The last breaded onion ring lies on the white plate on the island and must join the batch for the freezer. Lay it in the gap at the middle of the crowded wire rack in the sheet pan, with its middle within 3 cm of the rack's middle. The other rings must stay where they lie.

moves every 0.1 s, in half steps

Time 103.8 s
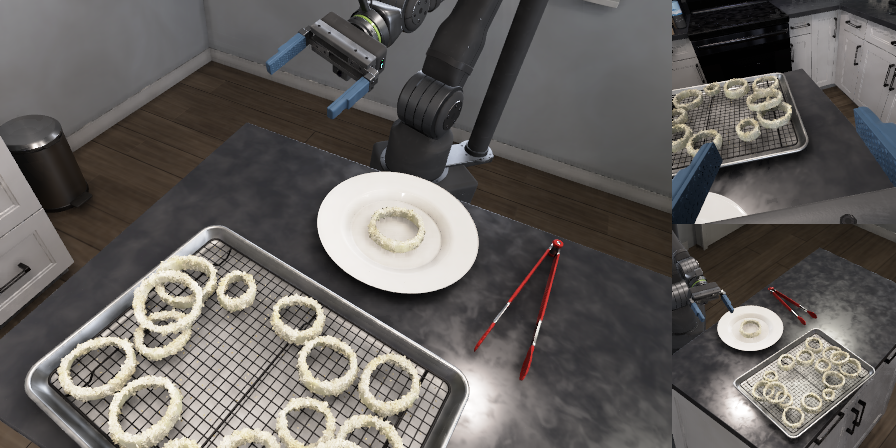C547 R494585390435528430425484564110

hold
R510506495508496501500
R525516486518488501500
R538522479526482502500
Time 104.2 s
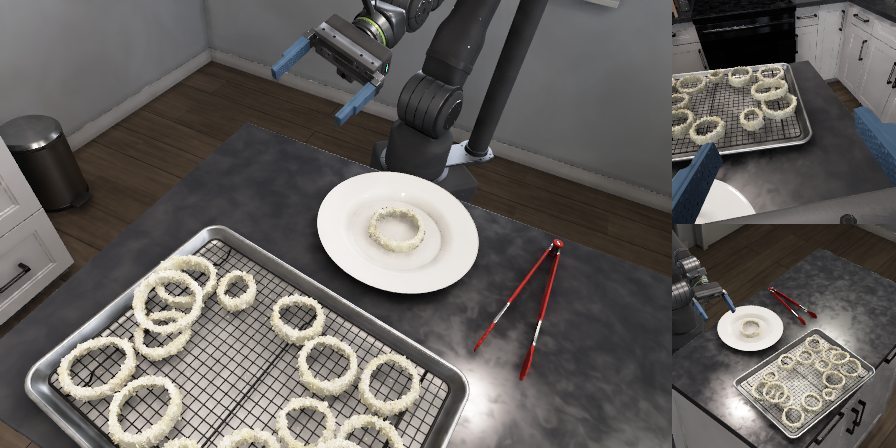C547 R498588388439534429421478557110

R544526473530478502500
R548526472530478500500
R552530472530478500460
R552530472530478500460
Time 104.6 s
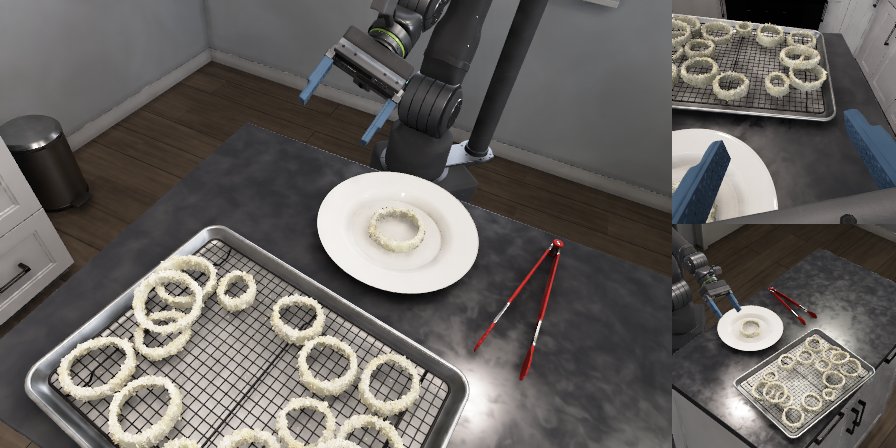C547 R507593383448548429414467540095

R555532470530478500460
R557534468530478500464
R557534468532480501500
R555536470532480501500
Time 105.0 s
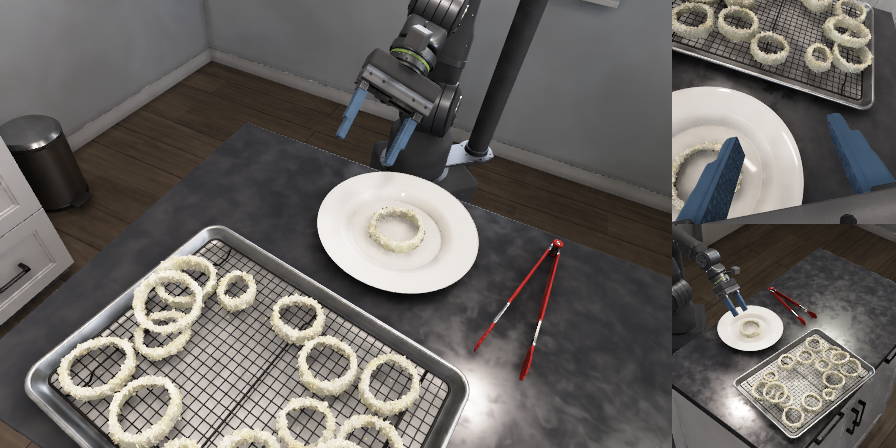C547 R520601376460566436410459514070

R553536470532482499500
R550536472532484499500
R546536472530486498500
R540536473528488496500
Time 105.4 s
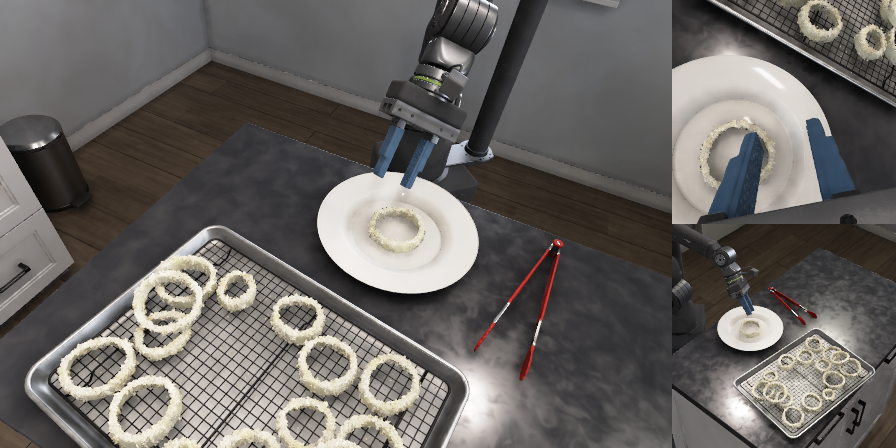C547 R530608370466578447409458496038

R532538476527492494500
R526538478523496492500
R516538479517502489500
R503536484511506485500
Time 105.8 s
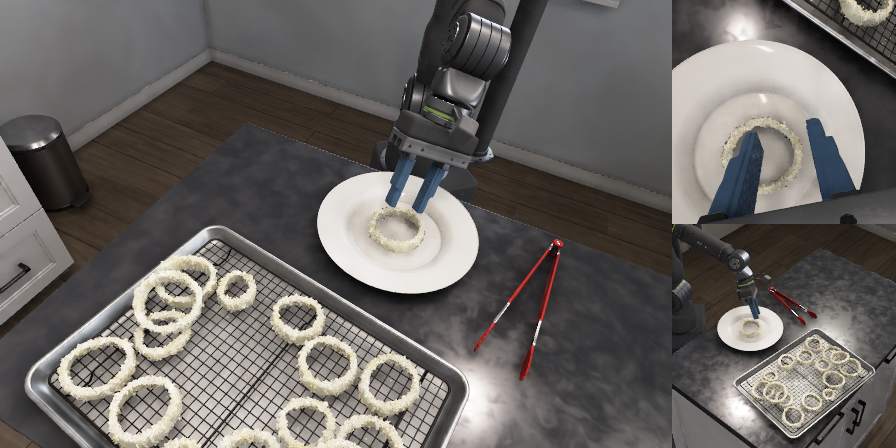C547 R535616365472588461407465487038

R491534489506508480500
R484532499500508478500
R478530504496510476500
R475524510490510475500
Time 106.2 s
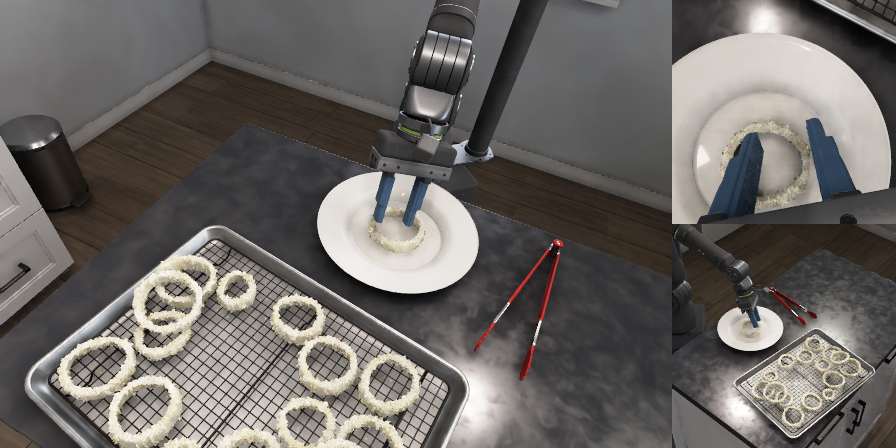C547 R531624364487592463402483494038

R475520512486512475500
R477512514484512477500
R483508515483510483500
R489502513487508489500
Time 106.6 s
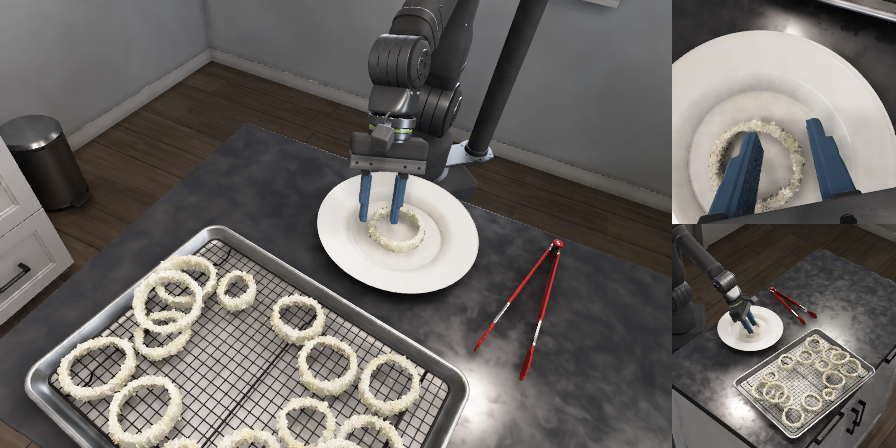C547 R527627368498588452400499503038

hold
hold
R500502502502500500497
R499512510
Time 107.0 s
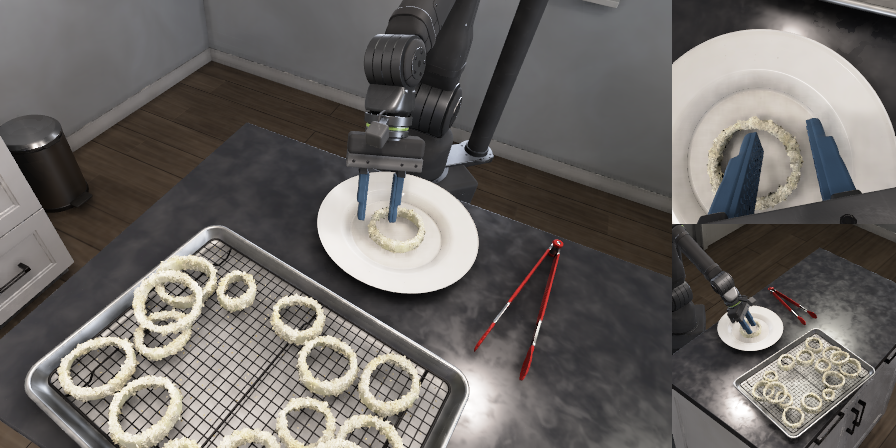C547 R527627368498588452400500504038

R501522518500498500500
R500528520
R499530518
R499530516502500500497
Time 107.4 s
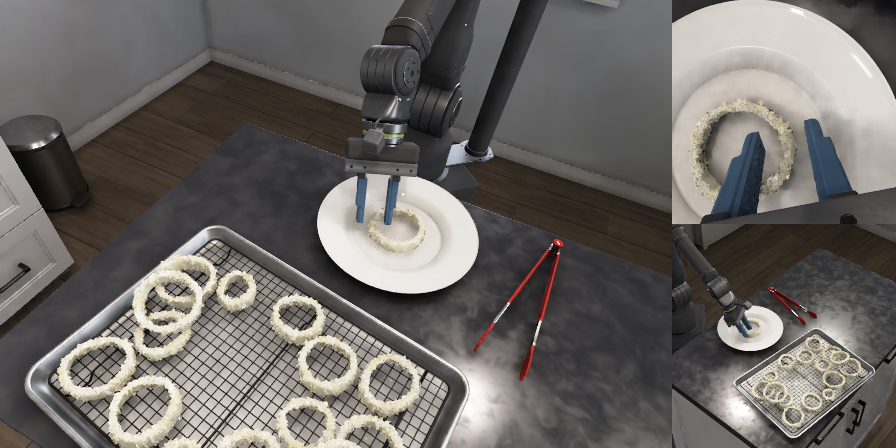C547 R527633373499588452400500503032

R499526510
R500520504500500500497
R502514502
R500506502500500500497
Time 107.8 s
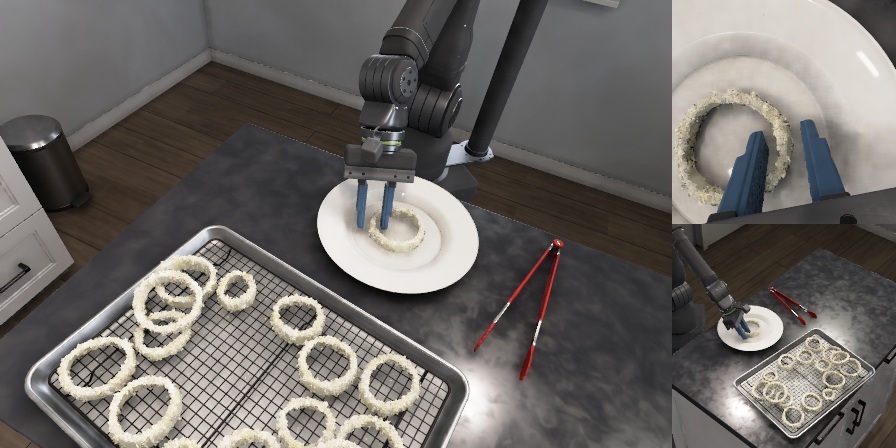C547 R527637374499588452400500503026

R500502500
R500500500500500500497
hold
R500500500500500500497
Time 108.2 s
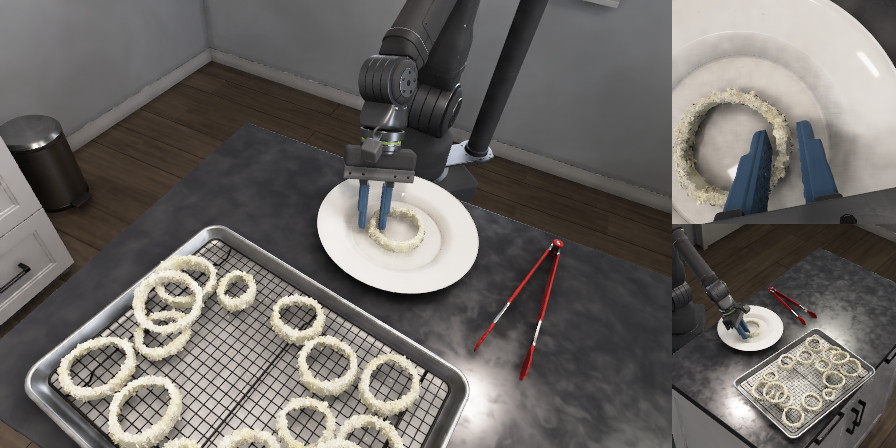C547 R527637374499588452400500503020

hold
R500500500500500500497
hold
R500500500500500500497
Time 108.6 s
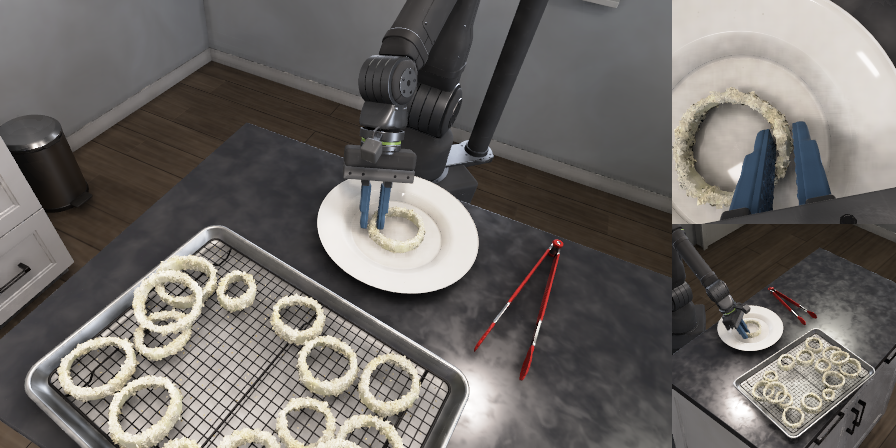C547 R527637374499588452400500503014

hold
R500500500500500500497
hold
R500500500500500500497
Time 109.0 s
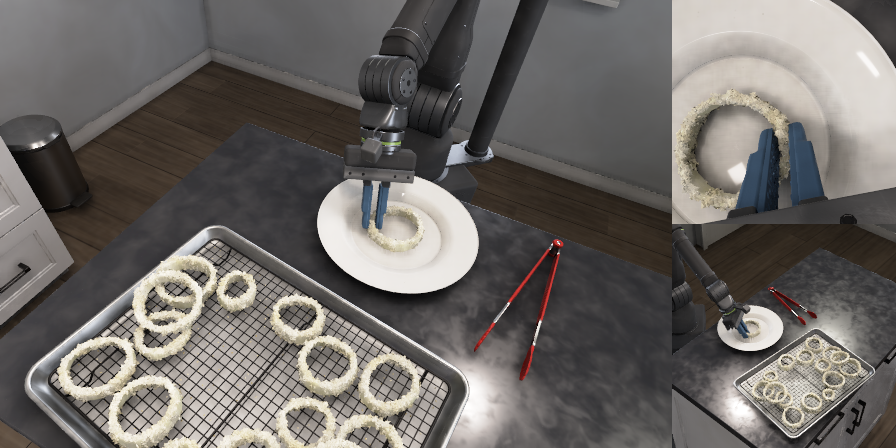C547 R527637374499588452400500503011

hold
hold
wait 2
R498488498
R496474496
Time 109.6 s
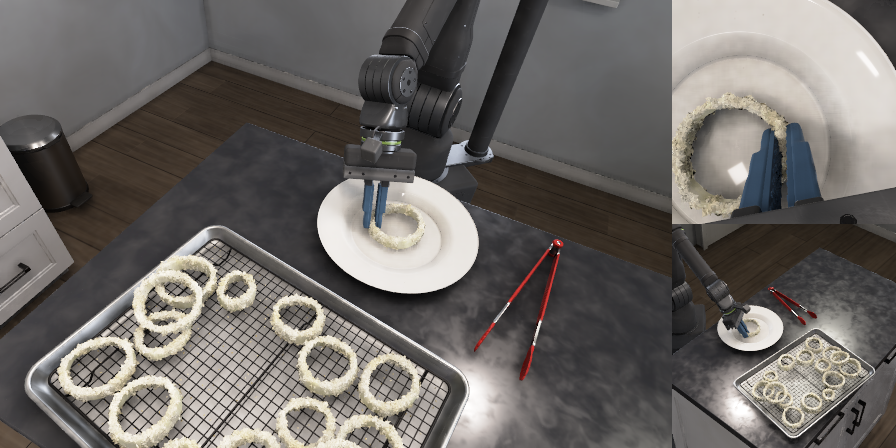C547 R526636373499588452400500503007

R493458491
R489446485
R480436474500502500500
R469430461500504500500
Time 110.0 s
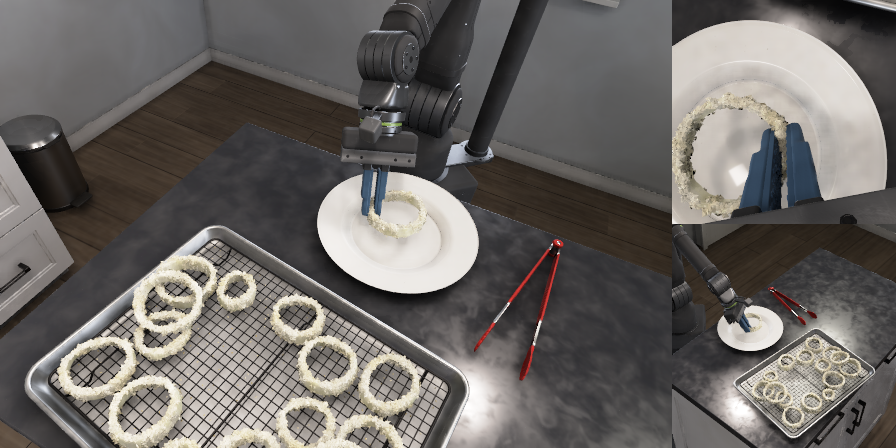C547 R524625370498588452400500504007

R456436446500508500500
R445446435500510500500
R438464427498510500500
R434476423498508500500
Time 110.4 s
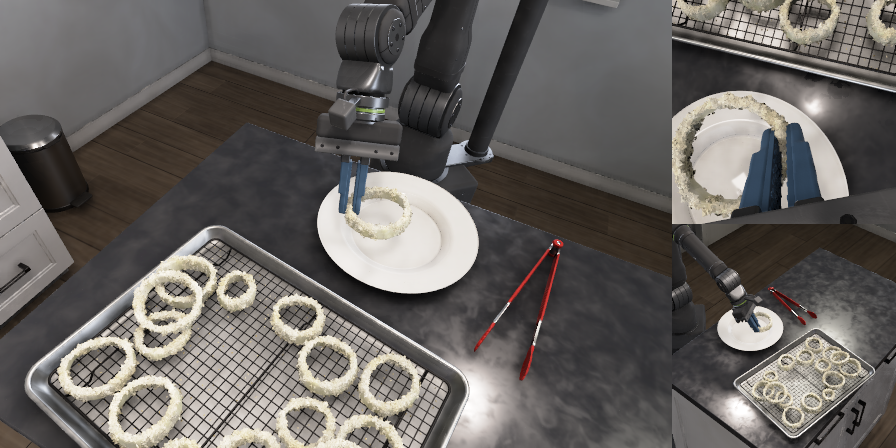C547 R512613357495588452401500510007

R434488421498508502500
R436496423498510502500
R436500423498510500500
R434500423498510500500
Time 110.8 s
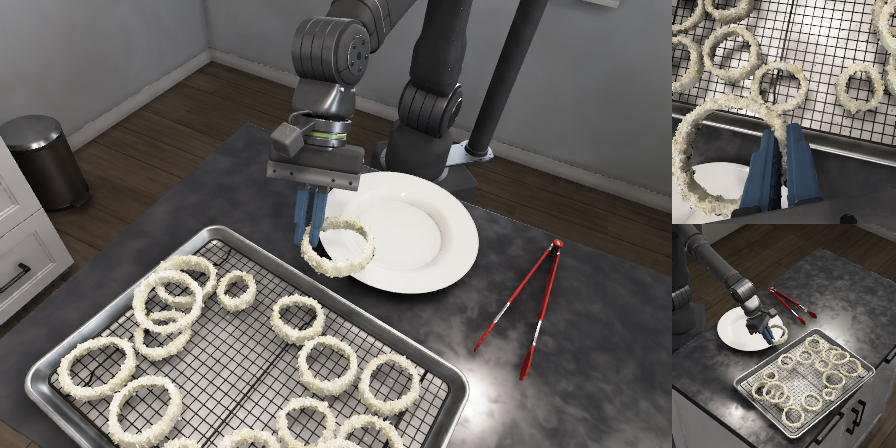C547 R498612339492587452401500517007

R434504423498510502500
R434510421498508502500
R438520425498508502500
R441528431498510500500
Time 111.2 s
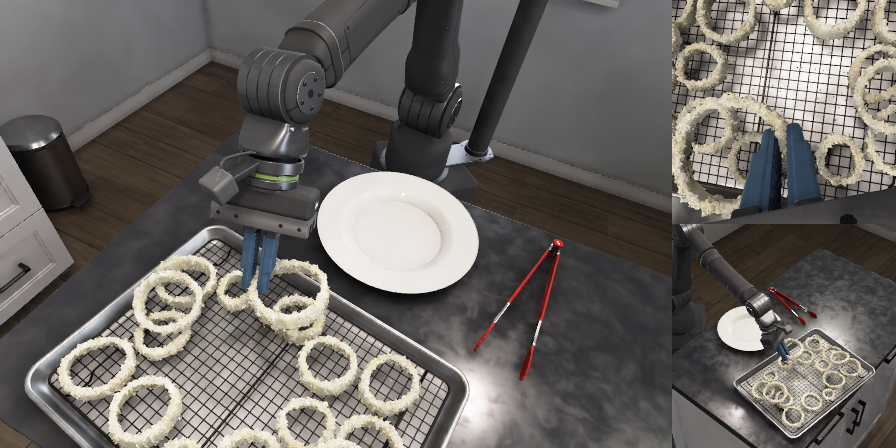C547 R483614322488587452403500523007

R451534440498508500500
R458538451498506502500
R471534466498504502500
R482528478
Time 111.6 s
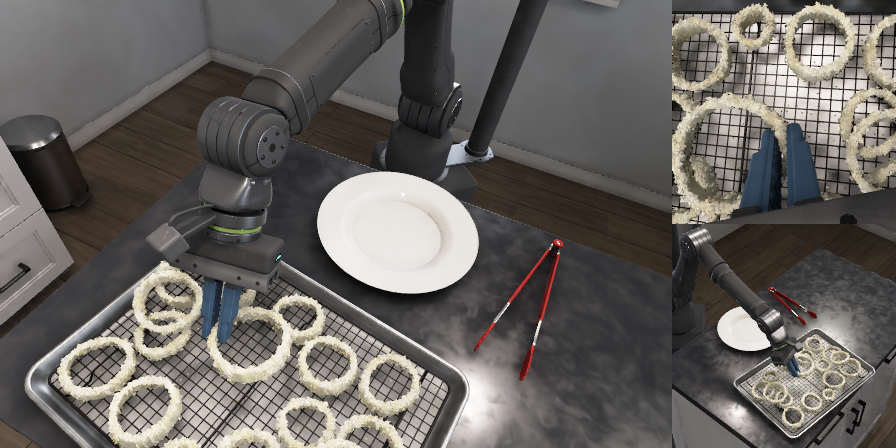C547 R474622312486587452404500528007

R493516489
hold
hold
hold
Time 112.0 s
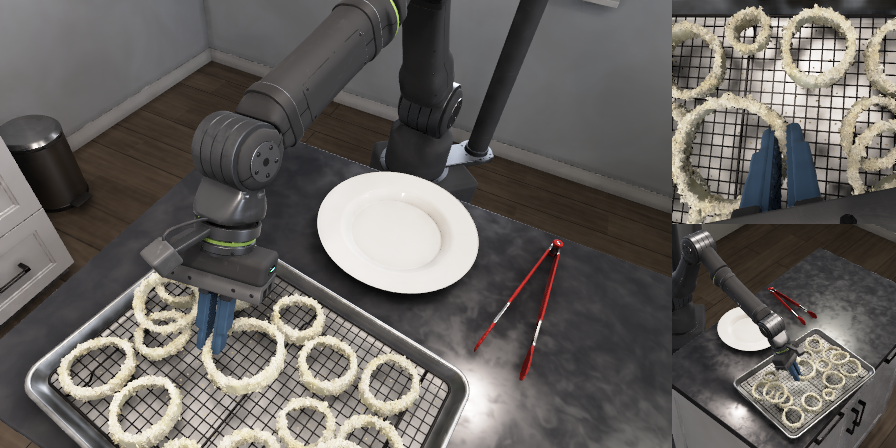C547 R473624310486586452404500528007

R498512500
R498526498
R500532498
R500528500
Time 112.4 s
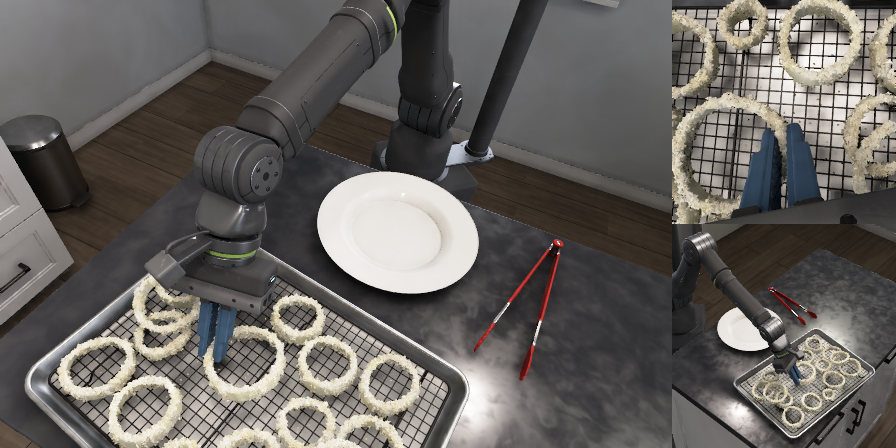C547 R473629310486586452404500528007

R500524500
R500520500
R500514500
R500510500
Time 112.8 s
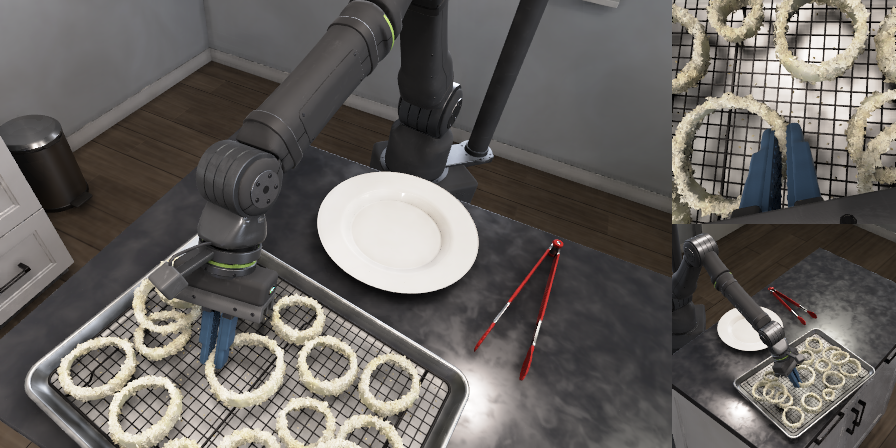C547 R473633310486586452404500528007

R500506500
hold
hold
R500500500500500500519
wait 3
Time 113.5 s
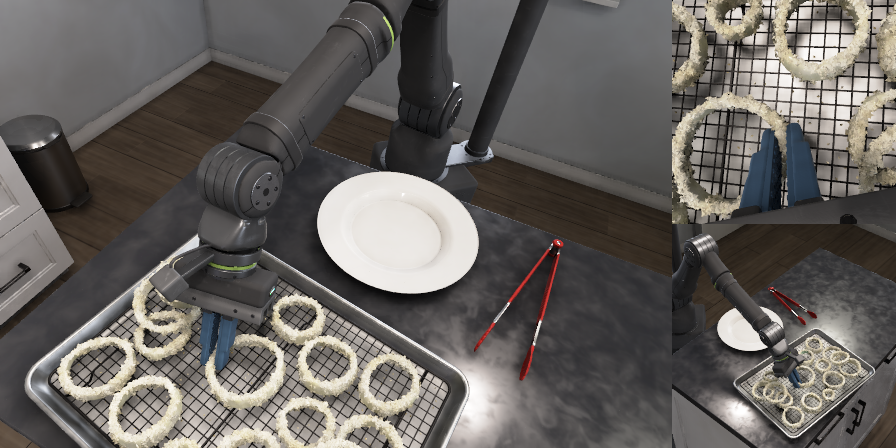C547 R473633310486586452404500528013

hold
hold
R500498500
R500486502
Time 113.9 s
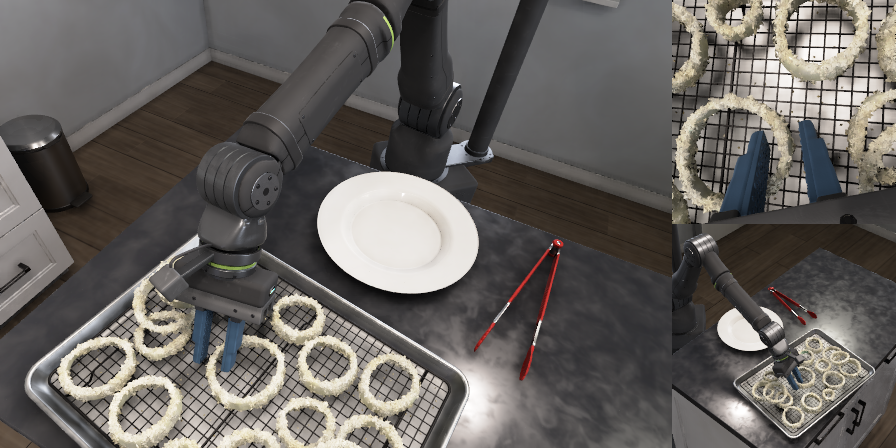C547 R473633310486586452404500528026

R502472506
R503454510
R505438514500500500540
R506422521500502500540
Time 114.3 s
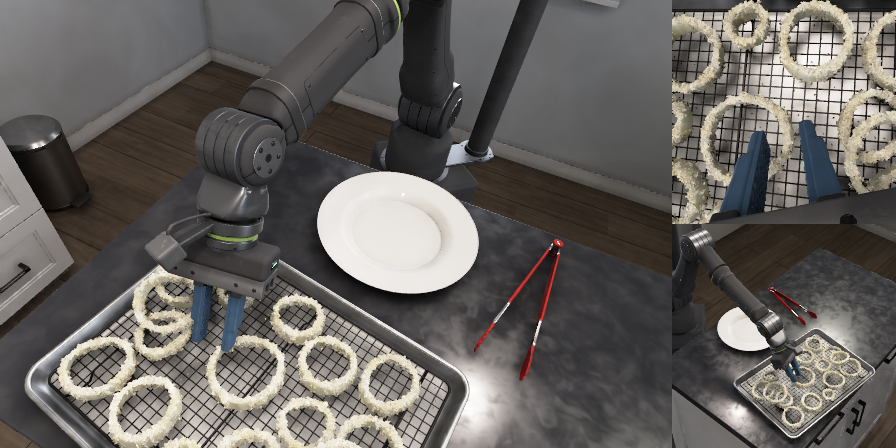C547 R474622313486586452404500528026

R508412527500502500540
R508420527500500500540
R508432525502500498540
R507448519502500498540
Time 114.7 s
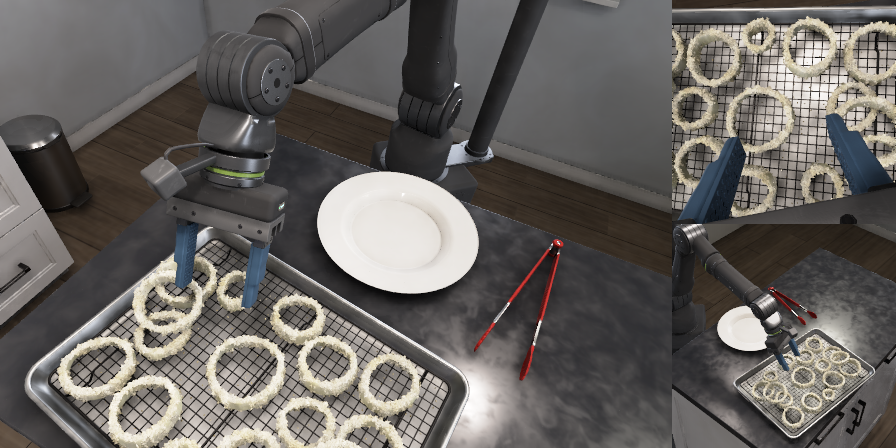C547 R476605318486587452404500529078

R503460514500500500540
R501480508500500500521
hold
hold
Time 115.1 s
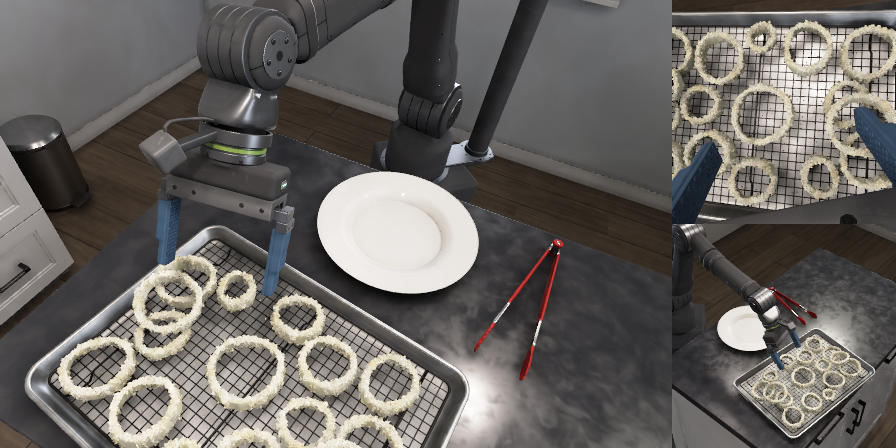C547 R476601320486587452404500529110

hold
hold
hold
hold
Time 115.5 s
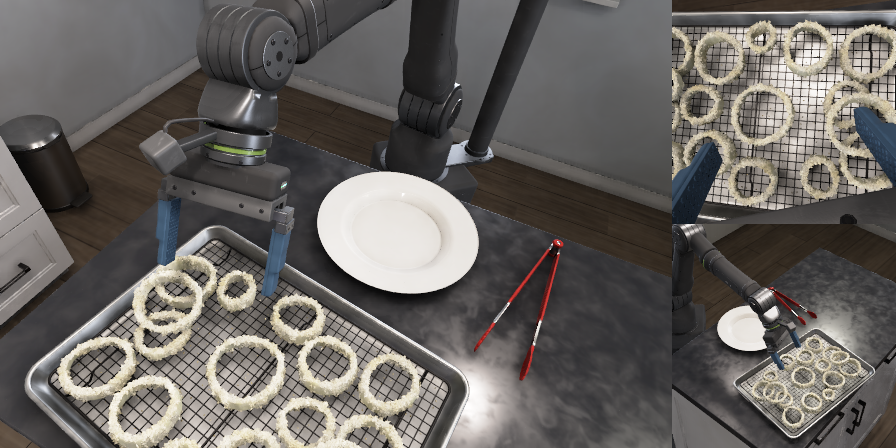C547 R476601320486587452404500529110

hold
hold
hold
hold
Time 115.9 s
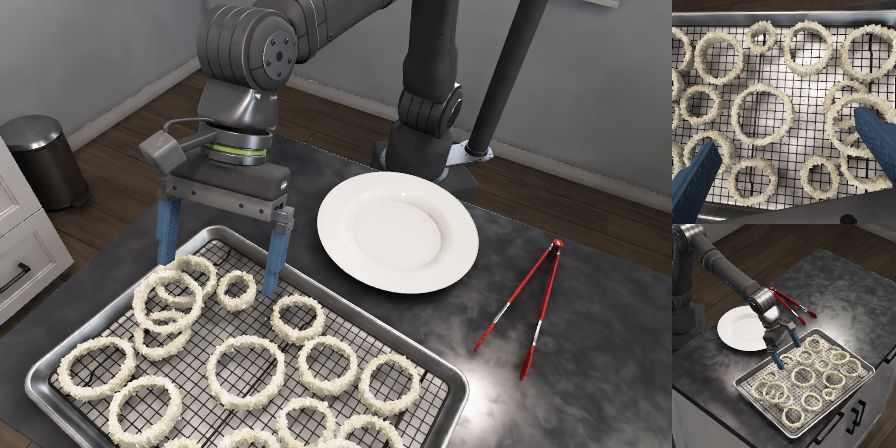C547 R476601320486587452404500529110

done
